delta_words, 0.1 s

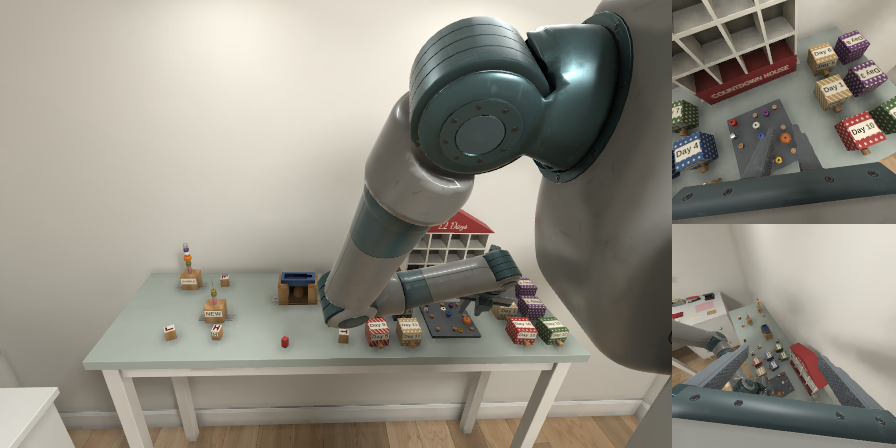R 457 64 752, -69 65 32, 52 13 85, 128. L 392 604 742, 12 84 52, 97 0 -23, 31. Base. Camera 662, 2 43 90, 100 -4 0

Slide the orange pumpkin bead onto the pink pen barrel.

R right 0 tipaway 0 L left 1 down 12 B500500500
